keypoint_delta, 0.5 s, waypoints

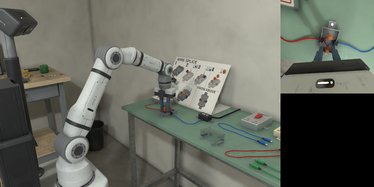R 125 493 1257, 0 100 1, 81 0 -59, 28. Base. Camera 534, -1 31 95, 100 3 0

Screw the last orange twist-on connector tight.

R501500499489501474508501527 B500500500
